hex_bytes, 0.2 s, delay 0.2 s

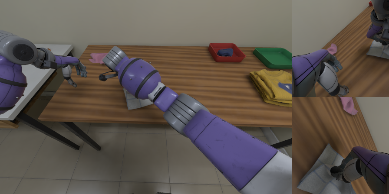R -51 439 396, 40 89 -23, -11 30 95, 0, tips 14 40 125, 21 50 125, 9 53 127, -11 43 120. L -294 343 371, -1 100 0, -25 0 -97, 50, tips 15 -15 124, 21 -79 125, 4 -79 126, -13 -79 122. Base. Head 0 52. Camera 507, 0 78 62, 100 0 0

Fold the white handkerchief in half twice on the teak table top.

800800800800800800FFF80981C7E07FC7F37F37FD7EB7F48067F07F48008008008008008007AC800800800800800800800800800800800800800800800800800
